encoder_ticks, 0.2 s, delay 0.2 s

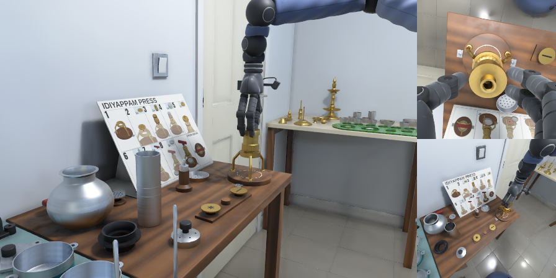R joints 127 52 -124 119 -76 17 51, 657 -343 174, -1 0 -100, -19 98 0, 61, tips 0 -42 177, 15 41 178, -15 41 178. Torso joints 625. Base. Camera 183 575 355, 56 -80 -21, -82 -58 1
3493,2642,636,3399,1178,2246,2626,61,0,-42,177,15,41,178,-15,41,178,625,0,0,2048

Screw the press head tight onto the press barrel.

3511,2634,609,3400,1199,2251,2117,61,0,-42,177,15,41,178,-15,42,178,626,0,0,2048
